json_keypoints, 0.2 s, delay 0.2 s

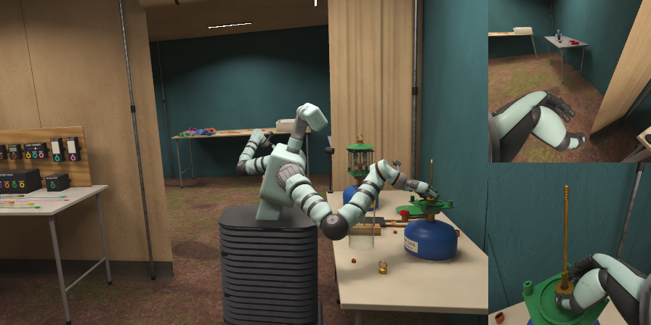R 627 -303 211, 57 41 -71, 67 -74 11, 23, tips 12 21 104, 18 54 105, 4 58 105. L -2 622 227, 65 -20 -74, -7 -98 20, 30, tips 13 -18 104, 18 -61 105, 3 -60 105. Base. Camera 218 -1738 638, -19 97 -18, 98 18 -7
{"right": {"points": [558.5, -352.8, 295.7, 613.0, -287.5, 208.3, 641.5, -319.0, 213.1], "thumb": [12.2, 20.9, 104.3], "index": [18.0, 54.2, 105.0], "middle": [3.7, 58.3, 104.7]}, "left": {"points": [-79.4, 645.5, 315.6, -3.9, 597.4, 231.8, -0.2, 646.4, 222.1], "thumb": [12.8, -17.9, 104.3], "index": [17.8, -60.7, 105.2], "middle": [3.4, -60.5, 105.4]}, "base": [0.0, 0.0, 0.000]}

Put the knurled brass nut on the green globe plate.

{"right": {"points": [557.9, -352.6, 295.4, 611.6, -286.7, 207.7, 641.8, -320.5, 212.7], "thumb": [12.6, 19.3, 104.4], "index": [18.3, 56.3, 105.1], "middle": [3.6, 59.8, 104.9]}, "left": {"points": [-79.9, 644.6, 316.1, -4.3, 596.7, 232.4, -0.5, 645.8, 222.7], "thumb": [12.9, -17.7, 104.3], "index": [17.7, -60.2, 105.2], "middle": [3.5, -61.0, 105.4]}, "base": [0.0, -0.1, 0.000]}
